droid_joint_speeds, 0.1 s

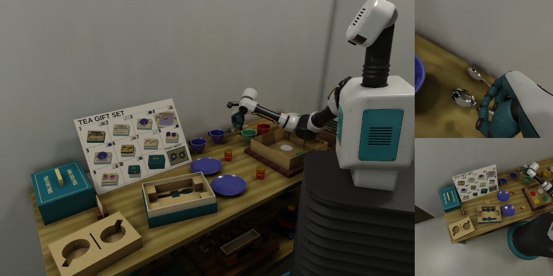R joints 26 39 89 16 -88 45, 504 -529 33, -7 8 -99, 65 -76 -10, 0, tips 17 38 106, 19 52 107, 6 44 66, -10 41 60, -21 41 54. Torso joints 278. Base. Camera 251 887 673, 26 -86 -43, -96 -27 -3

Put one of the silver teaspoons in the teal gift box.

[-0.07, 0.33, -0.10, 0.70, 0.26, -0.64, 1.00, 0.000, 0.000, 0.000, 0.000, 0.000, 0.000, 0.000, 0.000, 0.000, 0.000, 0.000, 0.000, 0.000, 0.000, 0.000, 0.000, 0.000, 0.000, 0.00]
